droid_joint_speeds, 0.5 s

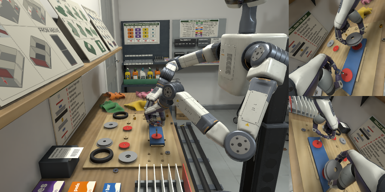R joints 63 47 -83 123 43 -61 46, 469 -85 102, -1 0 -100, 82 58 0, 65, tips 15 7 125, 23 86 126, 7 87 125, -10 43 56, -22 42 51. L joints 26 27 -37 119 35 -83 10, 480 74 92, -1 1 -100, -77 64 1, 7, tips 18 -31 106, 18 -62 108, 7 -45 63, -10 -42 56, -22 -42 51. Torso joints 758. Base. Camera 550 966 522, -2 -96 -29, -100 3 -2

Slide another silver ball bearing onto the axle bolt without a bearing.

[0.00, 0.00, 0.00, 0.00, 0.00, 0.00, 0.00, 0.48, 0.000, 0.000, 0.000, 0.000, 0.000, 0.000, 0.000, 0.000, 0.000, 0.000, 0.000, 0.000, 0.000, 0.000, 0.000, 0.01, -0.01, -0.01, -0.01, -0.01, 0.00, 0.00, 1.00, -0.001, 0.002, 0.003, 0.002, 0.002, -0.001, 0.000, 0.000, 0.000, 0.000, -0.002, -0.002, 0.000, 0.000, 0.000, 0.000, 0.000, 0.000, 0.000]
